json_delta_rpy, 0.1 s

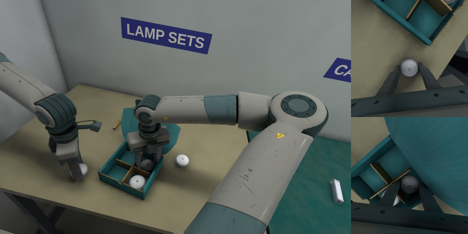R 459 -131 26, 0 0 -100, 57 -82 0, 56. L 381 91 23, 0 0 -100, -83 -56 0, 56. Camera 85 -230 585, 77 5 -63, 17 -98 13

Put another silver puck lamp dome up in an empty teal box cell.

{"right": {"position": {"x": 0.5, "y": -0.1, "z": 0.1}, "grip": 0.46}, "left": {"grip": 0.42}}
